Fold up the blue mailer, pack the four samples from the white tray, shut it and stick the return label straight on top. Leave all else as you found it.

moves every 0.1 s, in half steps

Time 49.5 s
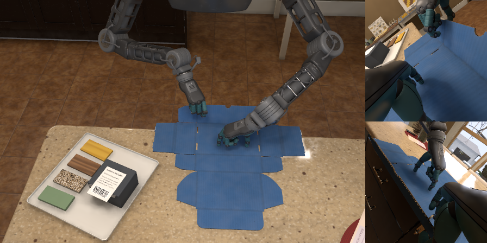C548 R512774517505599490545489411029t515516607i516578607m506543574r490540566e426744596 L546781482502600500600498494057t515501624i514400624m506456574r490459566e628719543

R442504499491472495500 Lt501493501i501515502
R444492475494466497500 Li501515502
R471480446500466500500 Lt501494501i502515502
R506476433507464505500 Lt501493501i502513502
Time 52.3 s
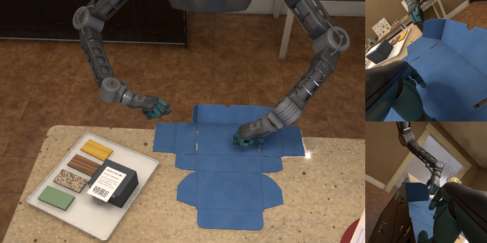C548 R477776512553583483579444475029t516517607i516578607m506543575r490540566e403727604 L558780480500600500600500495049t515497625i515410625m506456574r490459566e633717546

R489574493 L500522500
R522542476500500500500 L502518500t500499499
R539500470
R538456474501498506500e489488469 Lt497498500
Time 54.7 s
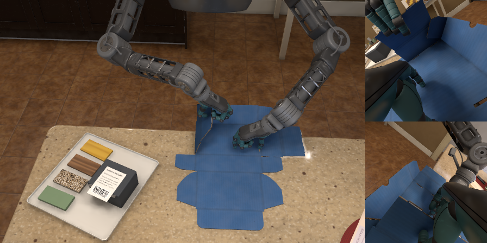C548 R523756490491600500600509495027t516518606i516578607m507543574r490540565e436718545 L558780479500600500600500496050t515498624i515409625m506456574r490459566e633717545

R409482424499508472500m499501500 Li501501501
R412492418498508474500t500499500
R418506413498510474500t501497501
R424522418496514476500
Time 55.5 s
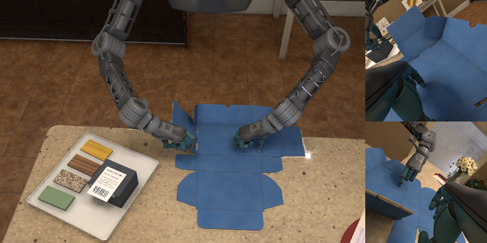C548 R496764463526596493593473476029t515516607i516578607m506544574r490540566e430723553 L558780479500600500600500496049t514497624i515409626m506456574r490459566e633717545

R472584505492530479500
R480554504495520486500 Lt497496500
R492524503
Lt498496500
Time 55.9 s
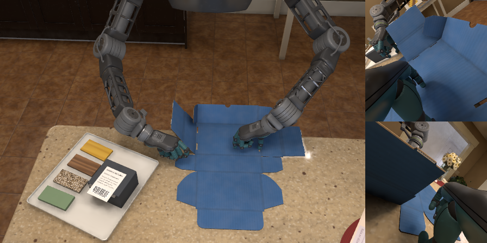C548 R493776463535593486586462465029t515516607i516578607m506544574r490540566e429730560 L558780479500600500600500496049t514497625i515409625m506456574r490459566e633717545

hold
Lt499496500i500501500
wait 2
Lt500496500
R500502502
Lt500497500
hold
Lt500497501i499502500
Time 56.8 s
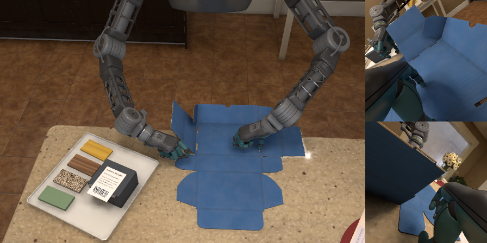C548 R493776463534593486586463465029t515516607i516578607m506544574r490540566e429730560 L558780479500600500600500495049t515497624i515409625m506456574r490459566e633717545

Lt501497501
R500502502 L501504510
R500506502 L500482518
R502510502 L496470541t503497500
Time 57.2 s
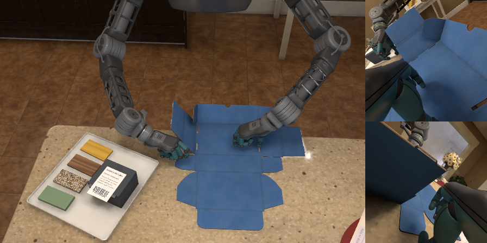C548 R493776463534593486586463465029t515516607i516578607m506544574r490540566e429730560 L558778481500600500600500495046t515495625i514411625m506456574r490459566e634716546

R504512502 L490476565t501500500i501499500
R504510500 L486494588t499502500
R502512502 L483502598t499503500
R502512502 L484506588
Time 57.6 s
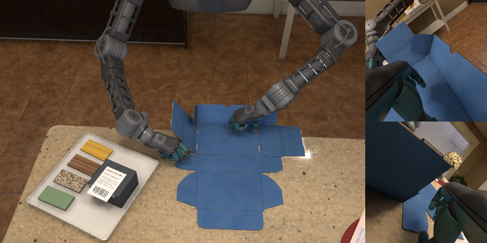C548 R494778463534593486586463465029t515516607i516578607m506544574r490540566e430731560 L554776498500600500600500495048t515496625i515410625m506456574r490459566e642715553

R502510500500502500500 L488516569
R502510500 L492524545
R502510500 L496528520
R502510502 L498524504
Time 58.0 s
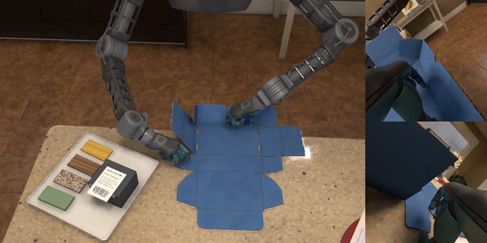C548 R494780463534593486586463464029t515516607i516578607m506544574r490540566e431731560 L553781506500600500600500496049t516497625i515410625m506456574r490459566e645716557

hold
R500502500
Lt499499499
hold
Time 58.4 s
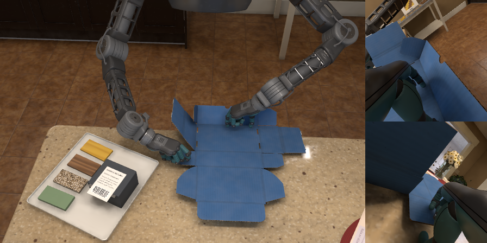C548 R494781463534593485586463464029t516516607i516578607m506544574r490540566e431731560 L553781506500600500600500496050t516498624i515409625m506456574r490459566e644716557

Lt498499499
Lt498499500
R506500499498498496500 Li499500500
R516498499495494488500
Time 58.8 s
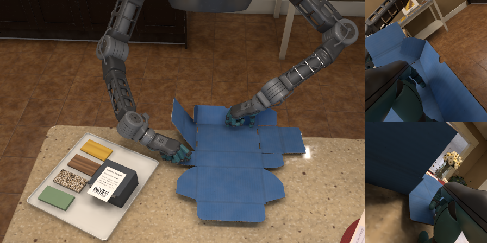C548 R495781463536592485585461465030t515516607i516578607m506544574r490540566e431732560 L553781506500600500600500496050t515498624i515410625m506456574r490459566e644716558

R528498497495492486500
R534500497
R530502499t501500500 L499492492t498498501
L496472482
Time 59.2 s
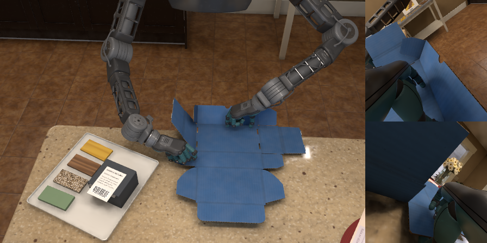C548 R501780463541590484584456468030t515516607i516578607m506544574r490540566e436733559 L553780506500600500600500495049t514497624i514409625m506456574r490459566e644716557

L492464461e485490471
R502502500 L488476435t501500500i501500500
L487496421t501501500
L485512427
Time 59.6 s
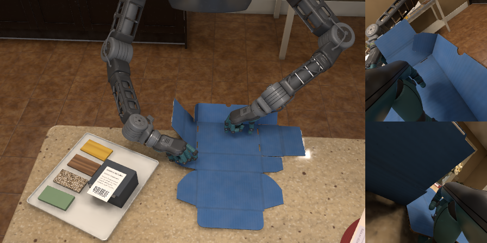C548 R501780463541590485584457469030t516516607i516578607m506544574r490540566e436733559 L551777493500600500600500495049t514497625i515409625m506456574r490459566e639716551

L489524449
L496534476
R508488501502498504500 L499530494
R522466502505492514500
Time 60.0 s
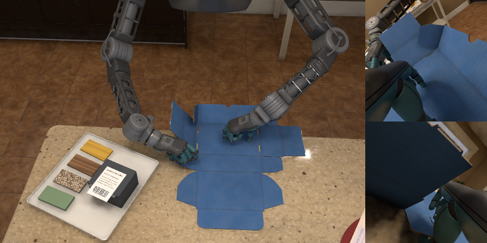C548 R502779463539591486586459469030t516516607i516578607m506544574r490540566e436732559 L549780487500600500600500495051t516499625i516409625m506456574r490459566e633718547

R540450500508486523500
R556452499511486531500 Li499500500
R570468500511488535500
R578486499511488537500 Lt499498499
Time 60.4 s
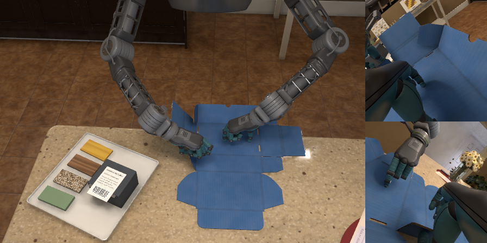C548 R512771463519598495595480475030t516516607i516578607m506544574r490540566e438725550 L549780487500600500600500495051t516498625i515409625m506456574r490459566e633718547

R582506501509488535500
R584526500507488530500 Lt498497500
R574544501504492522500t500501500 Li499501501
R558554499
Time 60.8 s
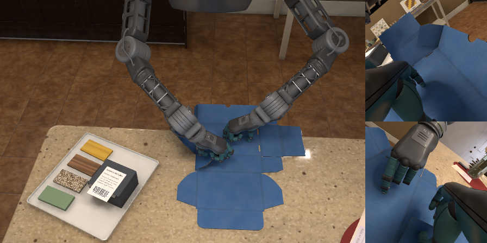C548 R527777463500600500598500481030t516516607i516578607m506544574r490540566e454719540 L549780487500600500600500495050t516498624i515408626m506456574r490459566e633718547

R526534500501496508500
R490492503501490510500e503480486 Lt498497500
R460458500501488512500 L502518504
R442454497501490508500 Li500502500
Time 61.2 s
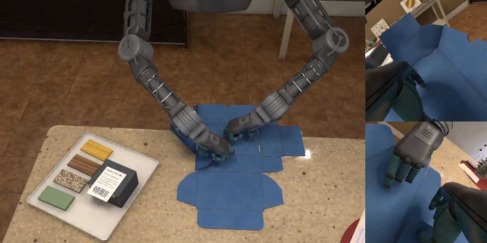C548 R525775463494600500599506487029t516517607i516578607m506544574r490540566e457716538 L549780488499600500600501495050t515498624i515409626m506456574r490459566e634718547

R434464498501494508500t500499500
R432468498501494510500 Lt498497501
R433466496503492512500
R435466496503490514500
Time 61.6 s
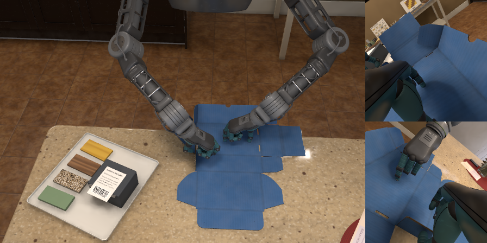C548 R511768462487599501599513492030t516516607i516578607m506544574r490540566e449713537 L549780487500600500600500495050t516498624i515409626m506456574r490459566e634718547

R447474497503492512500 Lt497496501i499502500
R472486499501494508500
Lt497496500i499502499
hold
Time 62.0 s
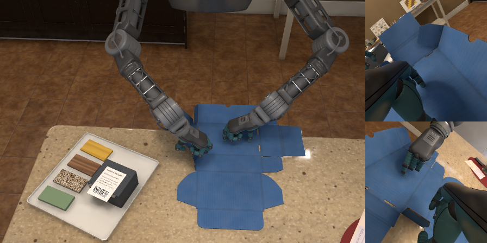C548 R506765461483598501598517496030t516516607i516578607m506544574r490540566e447710536 L549780488500600500600500495050t515498625i514409625m506456574r490459566e633718547

hold
R518484516500500496500t499496504i499505507 L518478504t498497499i500505496
R535468531499502492500t499493513i499513518 L535440507t500492494i501513483
R548460540499500488500t499488516i500509515 L549414514498490504500t502489486i502511484
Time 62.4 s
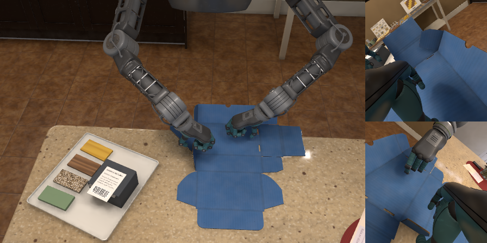C548 R510762465486599500599514495041t516510616i515589622m506544574r490540566e445711537 L554773488500600500600500496037t515491621i515421614m506456574r490459566e637716548

R550468540501500488500t500491512 L554422523498480504500t502491484i501502492
R552486542501500490500i500501502 L554450537499470506500t500493493i500502500
R554510541501500492500t501499501e499518512 L548474546499464508500t500488499i502513495m500500497r500500498
R552528540499500492500t500499500e503522512 L547488550499460508500t500500499i500501500m500500499r500501500
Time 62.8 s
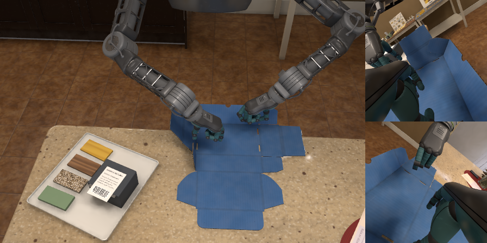C548 R521760473493600500600507495049t516503625i515591626m506544574r490540566e444714540 L564764496496600498598504518020t516478611i517430607m506456573r490459565e651708559

R552536538499500494500t499499500 L546490548499460508500t501494495i501506496m500500499r500500499
R550542538499500494500 L546490546499462508500t500506496i499493500m500500502r500500501
R549544536499500494500 L545494548499462508500
R539550531 L543496548499460508500i499494501
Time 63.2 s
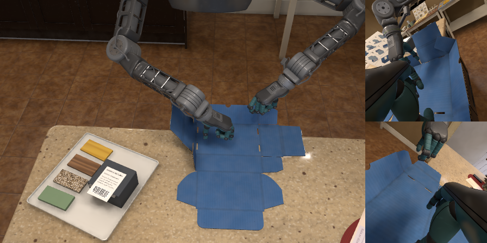C548 R531768481497600500600503495050t515502625i515591626m506544574r490540566e446719543 L572762505492600495590510543028t516483607i516424607m506456574r490460566e662696573

R530552523500500496500 L540500547499460508500
R517550513 L536512545497464508500
R506546503 L528524544497468506500
R500538500 L518534543498472504500
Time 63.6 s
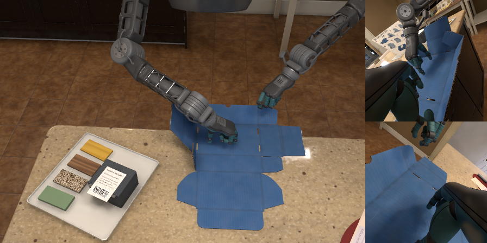C548 R534778483498600500600502495050t515502625i515591626m506544574r490540566e449724545 L579764514489599490576515563029t516484607i516423607m506456574r490460566e667683583

R500530500 L511540537498474504500
R500524500 L509546535498476504500
R498528500 L509544531496478504500
R496528502 L506526518
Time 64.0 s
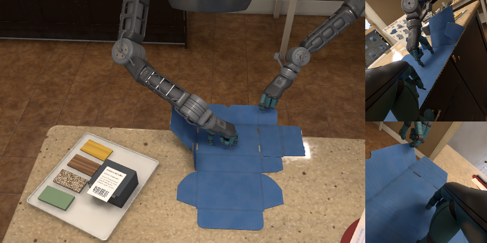C548 R535780483500600499600500496050t515501625i516588626m506544574r490540566e450725546 L580773521488598487565518574029t516484607i516423607m506456574r490460566e668682585

Rt500501500
Ri498504499 L502500500
Rt500502500
Ri498505499
Rt499503500 L500506482502502498500
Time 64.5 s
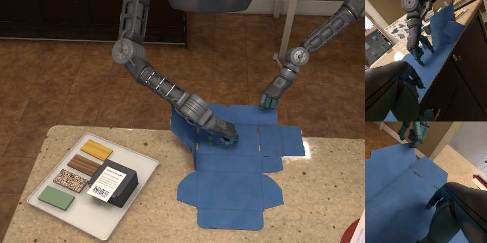C548 R535780483500600500600500496050t515501624i516589625m506544574r490540566e450725546 L581773521488598487565518574029t516484607i516423607m506456574r490460566e668682585

Ri497505500 L498516450504506498500
L492508434504514496500e487542469
Rt500503500i497506500 L487486441505520493500
Rt500503500 L484468451505526491500
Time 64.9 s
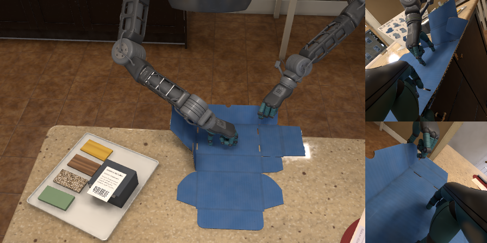C548 R534780483500600500600500496049t515502624i516589625m506544574r490540566e450725546 L579774510490599490571514569029t516484607i516423607m506456574r490460566e666689580

L473470462507532491500
Ri497506499 L459474472507536491500
Rt500504501 L446478485505540493500
Ri497507499 L440482499504540496500
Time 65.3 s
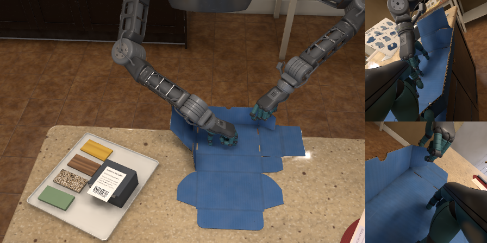C548 R534780483500600500600500496050t515502624i515590625m506544574r490540566e450725546 L572769504494600496586507551030t516484607i516422607m506456574r490460566e662694571

L433492518502540498500
L433500532502538498500
L435514542500532498500
Rt499504500 L446524543500524500500
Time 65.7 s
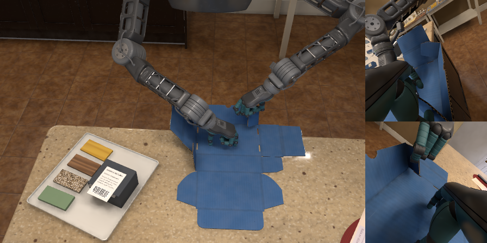C548 R534780482499600500600501496051t516502624i514592625m506544574r490540566e450725546 L559769509495600498596505528030t516484607i516423607m506456574r490460566e657701564

L464524529500514502500
Rt499504500i499503499 L486512505500506504500
Ri500502500 L510486473499502506500
R496524504 L528464453497500510500
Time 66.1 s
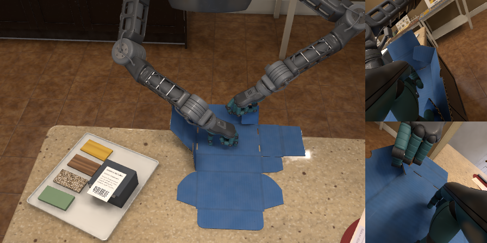C548 R534780483499600499600501496051t515503624i514593625m506544574r490540566e450725546 L554771510492600499598508521029t516484607i516423607m506456574r490460566e654704562

R496514504 L552446453496500518500
R496500504t498504500i500501500 L572442469496500524500
R492490503 L591450480497500528500
R486480499t500502501 L599466485495500531500
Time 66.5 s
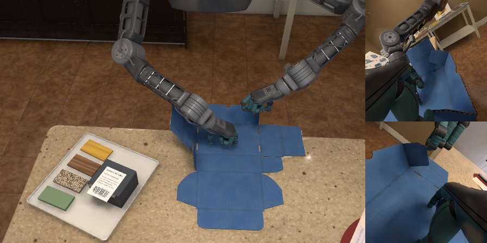C548 R534779483498600500600502495048t514506624i514594625m506544574r490540566e449725546 L567760503478597496595523520029t516484607i516422607m506456574r490460566e661696569

R473482494t501498500i501497500 L605490489495500531500
R467492495500500498500t501497500 L604514495495500529500
R461502495 L597538503496500524500
R461504495t500498500 L587554512496500522500
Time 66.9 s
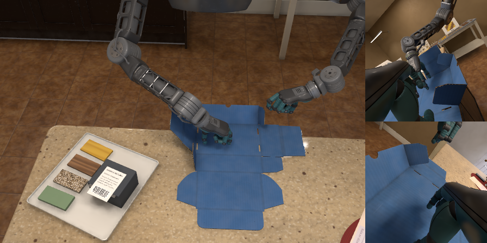C548 R528777482499600500600501495048t515504624i515591625m506544574r490540566e445724547 L587761502460591492589541519029t516484607i516422607m506456574r490460566e665690579

R465506495 L584562517496500520500e501508510
R472512497500500498500 L582566519496500518500
R484518497 L578568515495500516500e493538509
R492522499 L565572512497500514500e485562511
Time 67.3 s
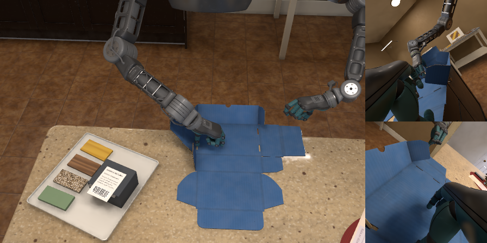C548 R522779481500600500600500495050t515503624i515591625m506544574r490540566e441725548 L603773505448585489583553517029t516484607i516422607m506456574r490460566e665693581

R500524500 L538578503499500510500e474582506
R498526502 L509574491e466586501
R496528504t499502500 L474544482e470568499
Rt498504500 L456500478e480540504
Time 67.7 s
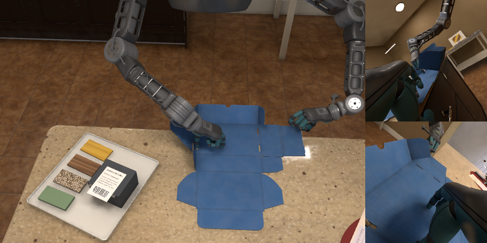C548 R523780480500600499600500495052t516500624i515591625m506544574r490540566e442725548 L606786504444582488580558517029t516484607i516422607m506456574r490460566e659709581

L460456480501500494500e499506510
L471430489501504488500e515476511
Rt497504501i499499501 L469410489504506478500e526446500
Rt497505501 L452402484505508469500e527432484
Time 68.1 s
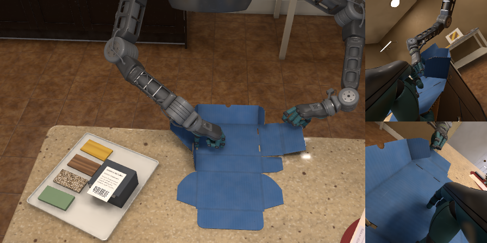C548 R523780481500600499600500495052t516500624i515591625m506544574r490540566e442725548 L599774501450586491585551516029t516484607i516422607m506456574r490460566e661706583

Rt497506501 L434406482505510463500
L422420483505512461500
Rt496507501 L411436488505512463500
L403450495505512463500
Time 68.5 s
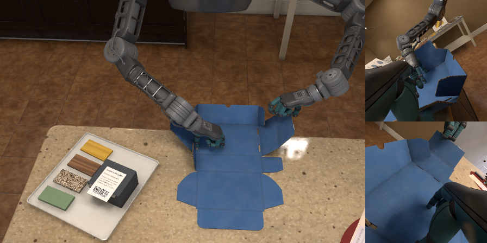C548 R523780481500600499600500495052t516501624i515591626m506544574r490540566e442725548 L585758497473596497596527510030t516484607i516422607m506456574r490460566e661700574

Rt496508501 L398468505503512464500
Rt496508500 L396484509501514462500
Ri499499500 L395504512501514462500
Rt495509500 L395522511501512464500
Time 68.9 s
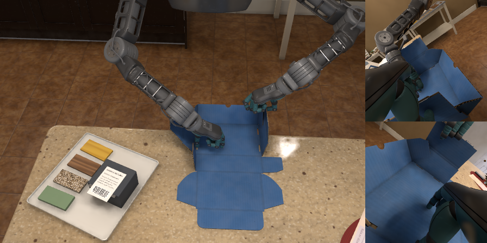C548 R522780481500600499600500495051t516501624i515591626m506544574r490540566e442725548 L565754498499600500600501501030t516484607i516422607m506456574r490460566e651707559

L403540515499510470500
L415550516500508474500
Rt495509500 L437550510500506482500
L462542501499502490500
